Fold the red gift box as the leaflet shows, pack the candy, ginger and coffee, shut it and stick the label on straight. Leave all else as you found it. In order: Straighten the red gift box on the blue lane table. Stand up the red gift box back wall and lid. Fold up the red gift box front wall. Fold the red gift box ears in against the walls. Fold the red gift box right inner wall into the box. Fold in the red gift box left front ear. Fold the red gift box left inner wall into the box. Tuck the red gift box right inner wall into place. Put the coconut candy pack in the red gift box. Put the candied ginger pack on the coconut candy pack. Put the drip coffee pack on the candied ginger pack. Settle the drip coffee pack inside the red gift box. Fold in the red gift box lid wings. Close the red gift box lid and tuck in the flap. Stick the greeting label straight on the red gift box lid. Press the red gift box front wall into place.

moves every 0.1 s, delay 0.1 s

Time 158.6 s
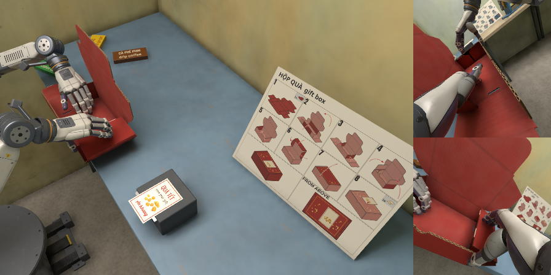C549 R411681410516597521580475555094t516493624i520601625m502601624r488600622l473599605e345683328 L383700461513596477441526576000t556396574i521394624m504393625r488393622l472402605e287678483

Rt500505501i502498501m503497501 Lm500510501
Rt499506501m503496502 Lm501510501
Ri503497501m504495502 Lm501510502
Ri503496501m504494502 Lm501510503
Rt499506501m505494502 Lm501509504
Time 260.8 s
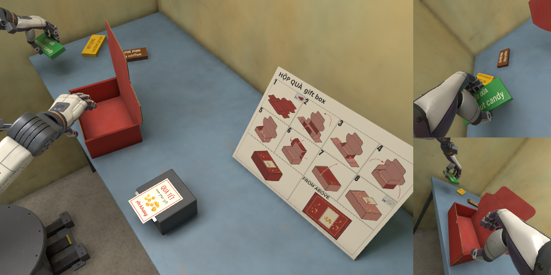C549 R408660407505592539512461591060t515509625i521584625m504584626r488585622l472587609e356646305 L355670511512598513434517427054t515490624i521421626m504421625r488420622l472426609e262669474

B500500440
B500500439
B500500447
B500500461
L500500501500501500500 B500500480
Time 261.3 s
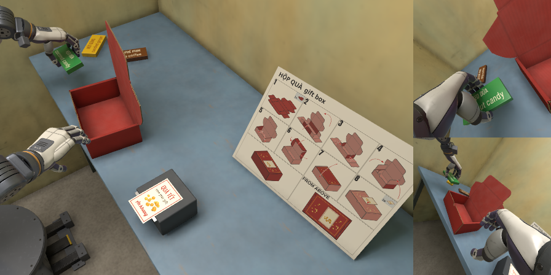C549 R409660378513592537530461587060t515509625i521584625m504584626r488585622l472587609e337646289 L378670490514598510421517442054t515490624i521421626m504421625r488420622l472426609e280669473

hold
hold
hold
hold
hold
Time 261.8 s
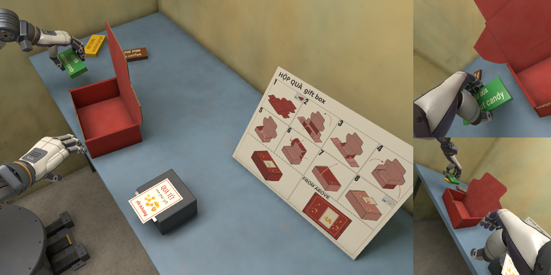C549 R409660373514592537533461586060t515509625i521584625m504584626r488585622l472587609e334646286 L381670487514598510418517445054t515490624i521421626m504421625r488420622l472426609e283669473

L511499482500503500500
L523499465500507500500
L530498453500509500500e527499486
L530499453500508500500e528494497
L530500454500507501500e530492499
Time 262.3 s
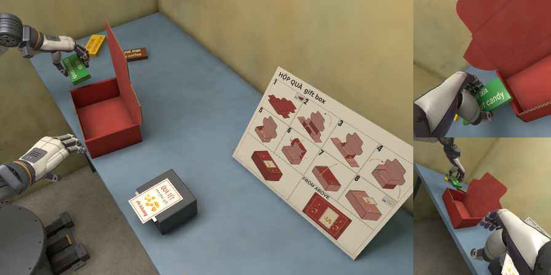C549 R409660373514592537533461586060t515509625i521584625m504584626r488585622l472587609e334646286 L389670476515598509414517452054t515490624i521421626m504421625r488420622l472426609e289669469

L531501455499505501500e534488503
L531502455498503502500e538485503
L532504455498501503500e540482502
L531509457498500504500e541480500
L529516460497500505500e539478502
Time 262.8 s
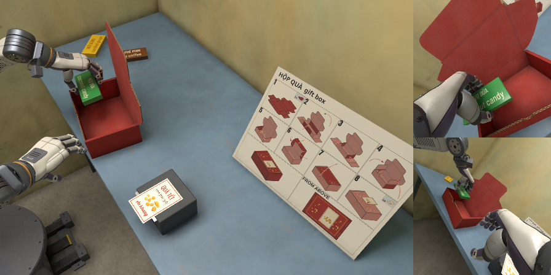C549 R409660373514592536533461586060t515509625i521584625m504584626r488585622l472587609e334646286 L404671453513599506410514458054t515490624i521421626m504421625r488420622l472426609e306662470

L520530474496500507500e526483503
L511542488495500509500e512493498
L503541497496500507500e501501496
L501530500
L500523500
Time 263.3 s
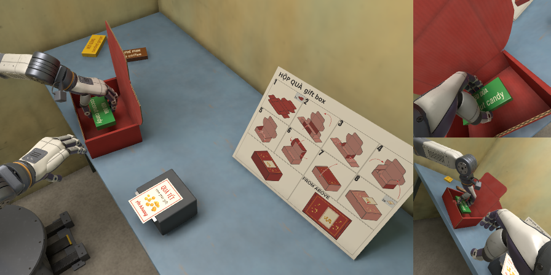C549 R409661373514592537533461586060t515509625i521584625m504584626r488585622l472587609e334646286 L412686441500600501410501457054t515490624i521421626m504421625r488420622l472426609e318656469

L499521500
L499517500
L500512500
L500506500
hold
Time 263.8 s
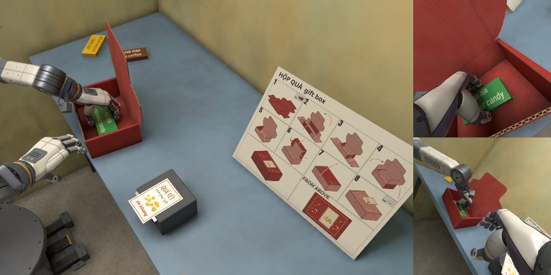C549 R409660373514592537533461586060t515509625i521584625m504584626r488585622l472587609e334646286 L412695441500600500410501457054t515490624i521421626m504421625r488420622l472426609e315658468

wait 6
Lt500486499i500507499m501505499r500502500
Lt499500500i500501500m500501500r500501500
L500499500t500502500i500498500m500498500r500498500l500498500
Lt500504500i500496500m500496500r500495500l500495500
Lt500508500i500488500m500488500r500490500l500487500
Lt501517499i500478500m500478500r500478500l500477496
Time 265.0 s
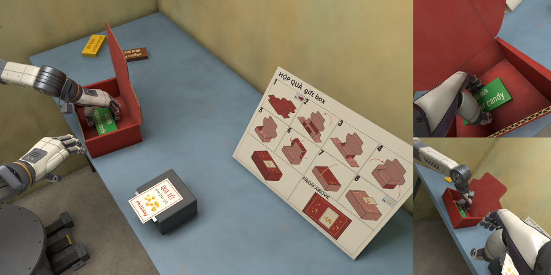C549 R409660373514592537533461586060t515509625i521584625m504584626r488585622l472587609e334646286 L412696441501600500410501457061t515494625i521418626m504418625r488417622l472422609e315658468

Lt500517499i500483500m500480500r500483500l500479494
Lt500510498r500489499
Lt500503500i500497499r500495499l500494497
Li500496499
hold
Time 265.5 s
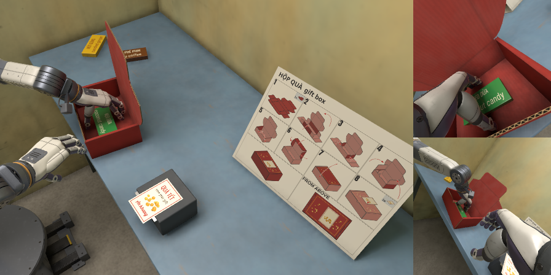C549 R409660373514592537533461586060t515509625i521584625m504584626r488585622l472587609e334646286 L412696441501600500410501457096t515511623i521400626m504396626r487397621l473400605e315658468

hold
hold
L500499500
L500497500
L500493500
L499481501500500499500
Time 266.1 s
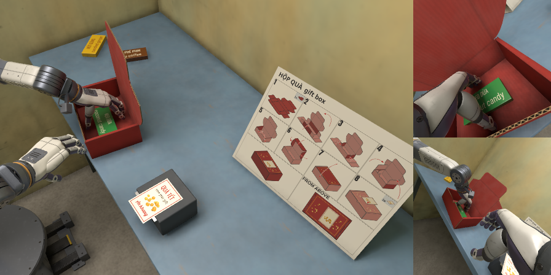C549 R409660373514592537533461586060t515509625i521584625m504584626r488585622l472587609e334646286 L412695441501600500410501457096t515511623i521396625m504396626r487395621l472397603e315658468

L499463500502500496500
L498449501503500493500
L495445502504500491500e503494511
L484455510504500492500
L469473520
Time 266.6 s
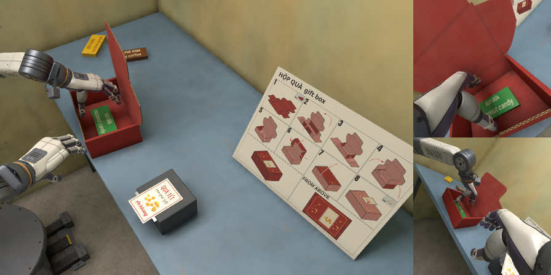C549 R409660373514592537533461586060t515509625i521584625m504584626r488585622l472587609e334646286 L411677442509600504410510457096t515511623i521396625m504396626r487395621l472397603e316657471

L458489529
L454496533
L453498533
L453499533e455498534
L462499526e463496529
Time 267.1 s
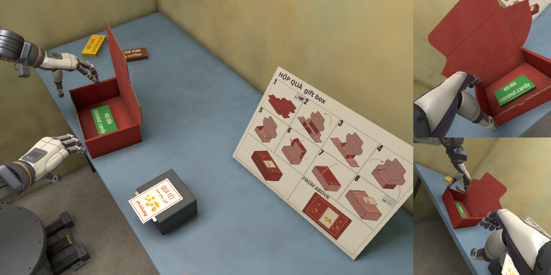C549 R409660373514592537533461586060t515509625i521584625m504584626r488585622l472587609e334646286 L393669455513599506411514458096t515511623i521396625m504396626r487395621l472397603e301659484

L480499514
hold
hold
hold
hold
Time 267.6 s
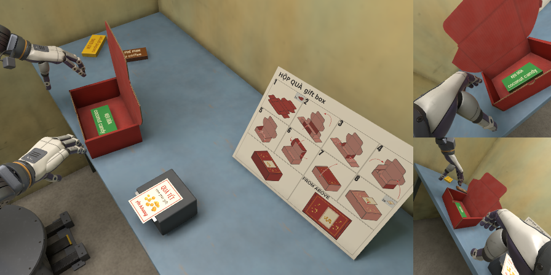C549 R409660373514592537533461586060t515509625i521584625m504584626r488585622l472587609e334646286 L383669462513599506410514458096t515511623i521396625m504396626r487395621l472397603e291658492

L499500500
L500500501
L503500505501500501500
L507499514503501501500e502500499
L511497525504501502500e503500498
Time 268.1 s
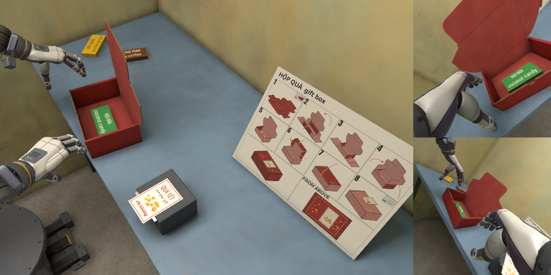C549 R409660373514592537533461586060t515509625i521584625m504584626r488585622l472587609e334646286 L383669462512599506410514458096t515511623i521396625m504396626r487395621l472397603e291657492

L513496535505502504500e504501497
L516495545507503505500e506499498
L516496554507503506500e507499497
L515495563507504507500e508499497
L510496568505505507500e508500496
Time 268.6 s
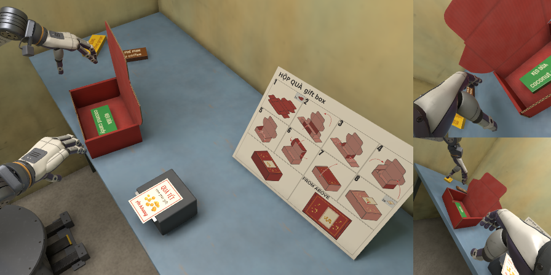C549 R409660373514592537533461586060t515509625i521584625m504584626r488585622l472587609e334646286 L390667481506599515408511463096t515511623i521396625m504396626r487395621l472397603e294657491

L505498572504506507500e508500497
L500502575503507507500e508499496
L495506573502508506500e508499496
L489510570501508505500e508499496
L485515564500509504500e507500496
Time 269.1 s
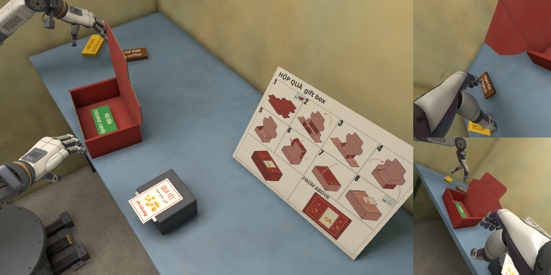C549 R409660373514592537533461586060t515509625i521584625m504584626r488585622l472587609e334646286 L391667517495598520404501473096t515511623i521396625m504396626r487395621l472397603e298657489

L482518557499509502500e507500496
L481520549499509501500e506500496
L482522540499509500500e505500496
L484521531499508499500e504500497
L486519524499506498500e503500497
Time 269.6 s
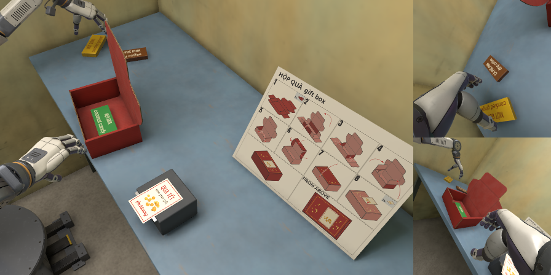C549 R409660373514592537533461586060t515509625i521584625m504584626r488585622l472587609e334646286 L383676543495598519401497488096t515511623i521396625m504396626r487395621l472397603e302656488

L490516517499505498500e503501497
L493512511500504498500e502500497
L496507506500502499500e501501498
hold
hold
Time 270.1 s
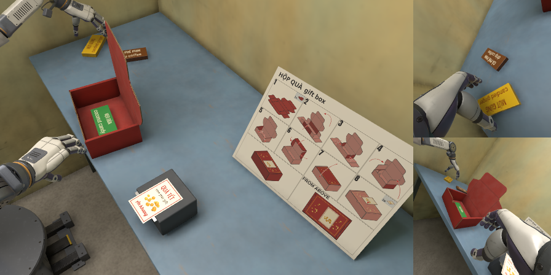C549 R409660373514592537533461586060t515509625i521584625m504584626r488585622l472587609e334646286 L379683551500598517400500496096t515511623i521396625m504396626r487395621l472397603e303656487

hold
L499513502500502500500t500496501i500508501m500507500r500508500l500505503
L499526503500504500500t500490501i500512501m500511500r500513500l500509504
L499532503t500486501i500512500m500511500r500513500l500509504
L500526501t500488500i500509499m500512500r500513500l500508503
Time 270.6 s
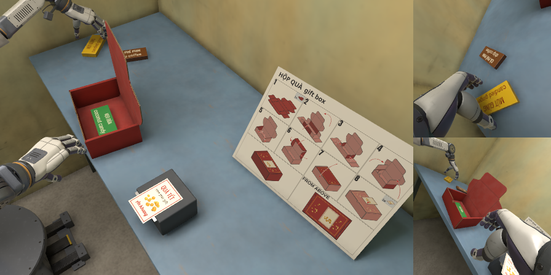C549 R409660373514592537533461586060t515509625i521584625m504584626r488585622l472587609e334646286 L378688552500598517400500499089t515507624i521404626m504402626r487402621l472402605e302657487

L500519500t500490500i500510500m500512500r500513500l500512502
L500513499t500489500i500511500m500512500r500512500
L500507500t500489500i500506500m500506500r500505500l500507501
Lt500493500m500500499r500501500l500502500
Lt501493500
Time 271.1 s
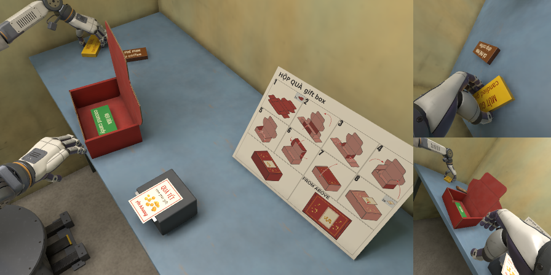C549 R409660373514592537533461586060t515509625i521584625m504584626r488585622l472587609e334646286 L378697552500598518400500500058t515492625i521419626m504418626r487418621l472417609e301657486

Lt501490499i500504499m500503499l500503500
Lt501489499i500505500l500503500
Lt500488499i500507500m500504500r500503500l500503500
Lt500486499i500507500m500505500l500503500
Lt500484499i500508500
Lt501483498i500509499
Lt501482498m500505499r501504500
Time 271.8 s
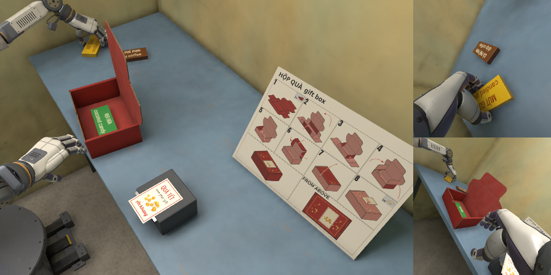C549 R409660373514592537533461586060t515509625i521584625m504584626r488585622l472587609e334646286 L378697552500598518400500500055t515490624i521420626m504418625r487417621l472422609e301657486

Lt501481498i500510499m500506499
Lt501480498
Lt501479497i500511499r500504500
L500501500t501477497m501507499
L500498500
L500491499t501475496i500513498
L500472496
L500455490t500473496i500514498m500508499r500505500e504499498
L501455473501495498500t500472495
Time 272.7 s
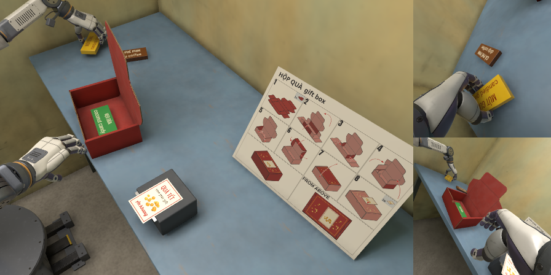C549 R409661373514592537533461586060t515509625i521584625m504584626r488585622l472587609e334646286 L378690552500598517400500500055t516489624i521420625m504418625r487417622l472422609e301657487

L502468455501491496500t500471495i499515498
L502481443501488495500t501470494i499516498m500509498r501505499e489523460
L503485441501488495500t501469494r501506499e479520468
L502487441500488495500t501468493i500517497m500510498e471516480
L502487440500488495500t500466493i500518497e470512489
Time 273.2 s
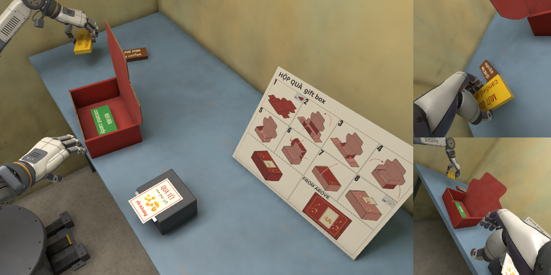C549 R409660373514592537533461586060t515509625i521584625m504584626r488585622l472587609e334646286 L379677528504598520402507484054t516489624i520420626m504419625r488418622l472422609e297665473

L502488441500489496500e474509493
L503488440501489496500t500468493i500517497e479506497
L505489441501489495500t499469494i500516498m501509498e488504493
L507490441500489495500t499471495i500515498e496502493
L514493442499493497500t499472495i500514498m501508498r500505500e507499499
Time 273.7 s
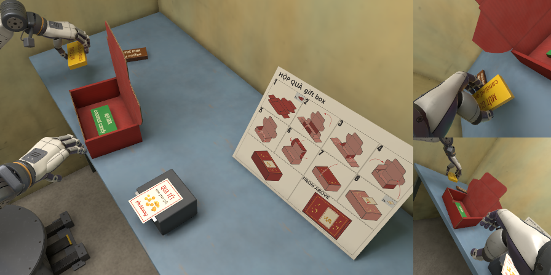C549 R409660373514592537533461586060t515509625i521584625m504584626r488585622l472587609e334646286 L381671499508597523408516465054t516489625i521420625m504419625r488418622l472422609e285670469

L521496444t499473495e517495504
L526499446t499474495i500513498e526494502
L528499446e531492500
L530500446500500500500e534490499
L531500448t499472495i499514498e538486502
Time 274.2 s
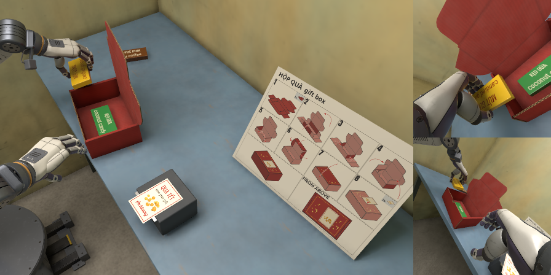C549 R409661373514592537533461586060t515509625i521584625m504584626r488585622l472587609e334646286 L392669471508597523410517461054t516489624i521420625m504419625r487418622l472422609e294668468

L532502449e541482503
L533502451e544479503
L534502451e543479492
L533502454e537483479
L521501469
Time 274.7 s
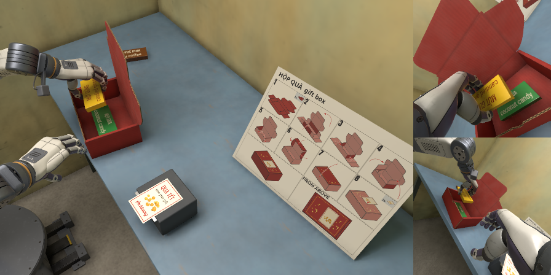C549 R409660373514592536533461586060t515509625i521584625m504584626r488585622l472587609e334646286 L408670446508597523410517461054t515489624i521420625m504419625r487418622l472422609e314659468

L508500486
hold
hold
hold
hold
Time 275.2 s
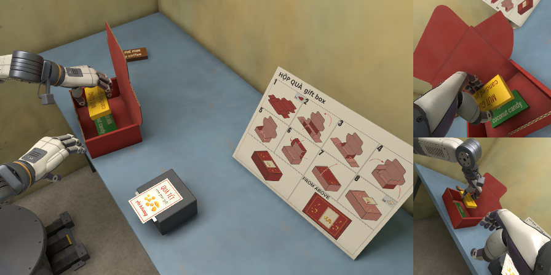C549 R409660373514592537533461586060t515509625i521584625m504584626r488585622l472587609e334646286 L412671441509597523410517461054t515489624i521420625m504419625r487418622l472422609e320657463

L501512500498500503500
L501524501497499506500
L501532502497499508500
L501532501497499507500
L501532501496499507500
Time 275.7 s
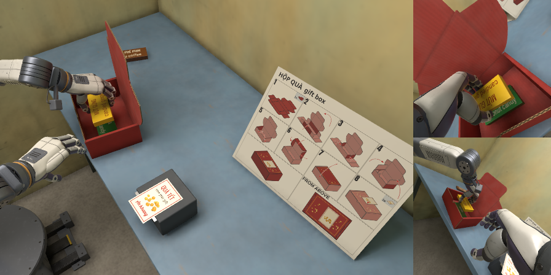C549 R409660373514592537533461586060t515509625i521584625m504584626r488585622l472587609e334646286 L412680441501598520409509459054t515489624i521420625m504419625r487418622l472422609e319657461

L500530501496498507500
L500523501
L500514500
L500507499
hold
